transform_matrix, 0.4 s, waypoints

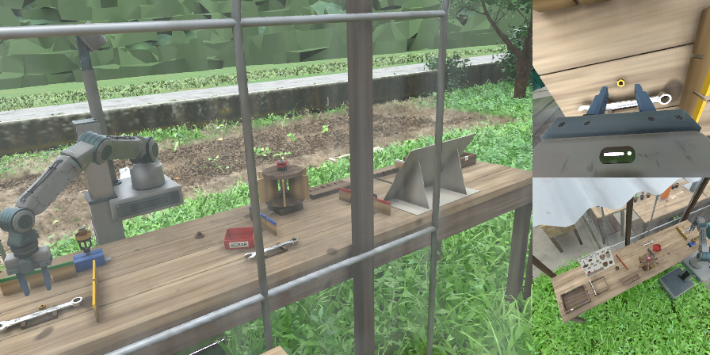R -419 -493 866, 1 1 -100, 99 -14 0, 48. Base. Camera -302 -1749 1464, 47 84 -29, 86 -51 -9
matrix: 0.141 0.990 0.006 -0.419 0.990 -0.141 0.012 -0.493 0.013 0.005 -1.000 0.866; gripper: 0.048
base: 0.000 0.000 0.000

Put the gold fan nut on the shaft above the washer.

matrix: 0.156 0.988 -0.001 -0.421 0.988 -0.156 0.006 -0.493 0.006 -0.002 -1.000 0.862
base: 0.000 0.000 0.001
